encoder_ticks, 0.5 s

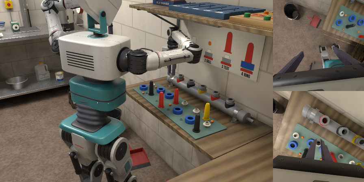R joints 87 33 -79 81 87 -100 55, 534 -186 135, -1 0 -100, -13 -99 0, 20. L joints 145 47 -108 115 -48 97 -116, 328 196 325, 0 0 -100, 0 -100 0, 128. Torso joints 391. Base. Camera -879 -827 718, 76 49 -42, 54 -84 -1
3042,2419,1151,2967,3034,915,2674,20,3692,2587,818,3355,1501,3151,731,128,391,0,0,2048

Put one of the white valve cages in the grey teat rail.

3085,2285,1126,2608,3009,937,2451,15,3696,2587,811,3358,1501,3145,729,128,393,0,0,2048
